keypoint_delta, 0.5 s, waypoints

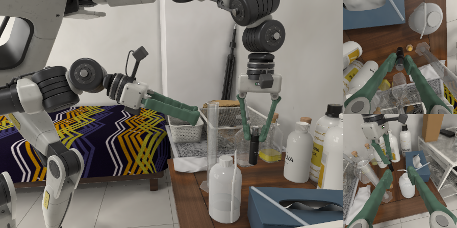R 43 149 547, 93 38 -2, -2 -1 -100, 38. L 218 225 603, -1 100 0, -93 -1 36, 19. Camera 412, -1 26 97, 100 2 0

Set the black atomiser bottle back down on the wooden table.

R500500501 L505593500506500493494499503
